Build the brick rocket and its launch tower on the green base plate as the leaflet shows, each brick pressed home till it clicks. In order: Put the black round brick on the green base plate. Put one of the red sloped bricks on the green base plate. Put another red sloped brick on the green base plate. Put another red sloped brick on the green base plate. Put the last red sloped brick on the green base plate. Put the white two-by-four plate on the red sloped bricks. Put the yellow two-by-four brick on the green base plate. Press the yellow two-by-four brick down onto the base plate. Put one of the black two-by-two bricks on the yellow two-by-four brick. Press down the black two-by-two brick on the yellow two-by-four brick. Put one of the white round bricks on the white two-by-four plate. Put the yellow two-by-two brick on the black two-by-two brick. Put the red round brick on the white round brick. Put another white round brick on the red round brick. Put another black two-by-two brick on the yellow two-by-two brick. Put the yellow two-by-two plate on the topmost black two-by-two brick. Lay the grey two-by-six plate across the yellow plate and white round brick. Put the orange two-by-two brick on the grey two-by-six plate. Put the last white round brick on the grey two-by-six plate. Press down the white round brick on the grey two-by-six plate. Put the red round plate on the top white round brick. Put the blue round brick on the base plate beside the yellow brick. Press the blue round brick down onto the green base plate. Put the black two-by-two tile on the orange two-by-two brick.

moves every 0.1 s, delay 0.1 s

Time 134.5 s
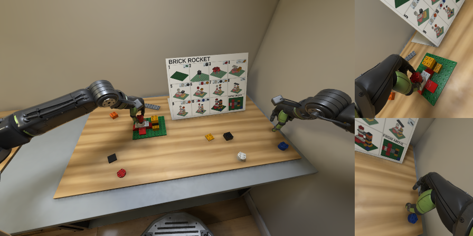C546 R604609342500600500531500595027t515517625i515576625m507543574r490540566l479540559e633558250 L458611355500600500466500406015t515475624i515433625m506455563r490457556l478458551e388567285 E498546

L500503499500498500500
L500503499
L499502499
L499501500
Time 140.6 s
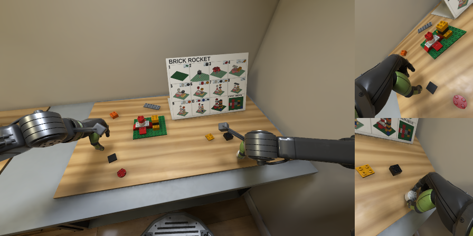C546 R564621316500600501566500576014t515526624i515567625m507543571r490540563l479540557e622566277 L431608321500600500503500400028t515483624i515423625m506457574r490460566l478461559e369561252 E498546

R458482515499492500500t501517495i502482495m500500497r500500497l500500498e469485541
R454487517500492500500t501516496i502484496m500500497r500500497l500500498e462476543
R452490517500492500500t501515496i502485496m500500497l500500498e459470541
R453491517500492500500t501513497i502486496m500500497r500501497l500501498e455468534
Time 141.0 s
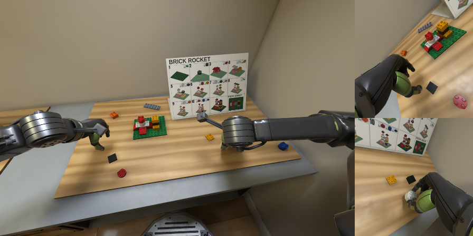C546 R548615321500600500557500582014t515526624i515567625m507543568r490540560l479540554e610560293 L431609321500600500503500400028t515483624i515423625m506457574r490460566l478461559e369561251 E498546

R453491517500492500500t501512497i502487496m500500497l500501498e457478528
R453492516500492500500t501510498i502488497m500501498e459489523
R453492516500492500500m500501498r499501499l500501499e459495520
R452491517501492501500t501511497l500501499
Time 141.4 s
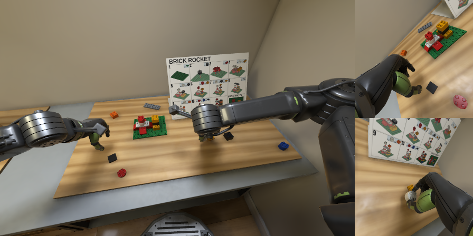C546 R524611330500600500545500589015t515525624i515567625m507544564r490541557l478541552e591550306 L431608321500600500503500400028t515483624i515423625m506457574r490460566l478461559e369562251 E498546

R453492517501492501500
R453493517500492501500r500501499
R452491517500492501500t501513497i502487497
R453491516501492500500t501514497i502486496r500502499
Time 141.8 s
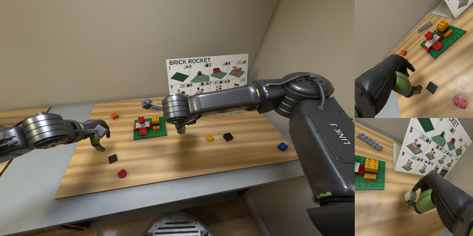C546 R502609338500600499534501594015t515525624i515567625m507544563r490542556l478542551e573550312 L431610321500600499503499400028t515483624i515423625m506457574r490460566l478461559e369562251 E498546

R454491516501492500500t501515497i502485496
R453491516501491501500
R453492517500491501500t501514497i502486496
R454492517500492501500t501513497i502487497e460505497
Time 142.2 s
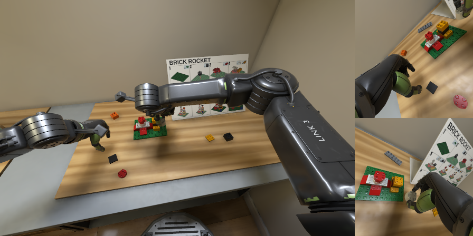C546 R481606345500600500522500598015t515525624i515566625m507544563r490543556l478542551e555549314 L431610321500600500503500400028t515483624i515423625m506457574r490460566l478461559e370562251 E498546

R455493516501493501500t501512497i502488497e460510495
R460496514501493501500t500511497i502489497e462508494
R471500510501494501500t500510498e473504494
R482504507501496501500t500509498i501490497
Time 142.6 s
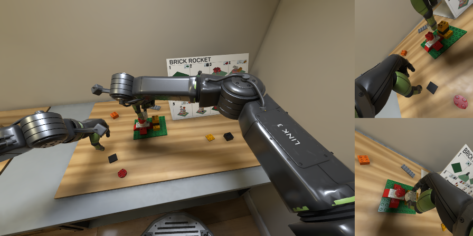C546 R462604352500600499511501599015t515525624i515566625m507544563r490543556l478542551e538551312 L431609321500600500503500400028t515483624i515423625m506457574r490460566l478461559e370562251 E498546

R493503503t501511497i501489497
R499500501t501513497
Rt501514497i502488497
Rt501515496i502486496
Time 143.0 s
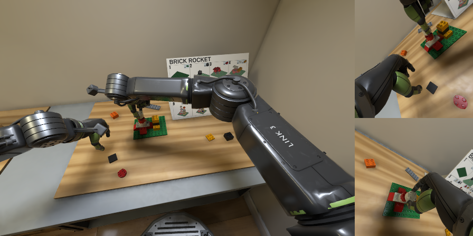C546 R459604354500600500509500600015t515525624i515566625m507544563r490543556l478542551e533551311 L431609321500600500503500400028t515483624i515423625m506457574r490460566l478461559e370561252 E498546

hold
Rt501515497
R502499499t501514497
R503499499
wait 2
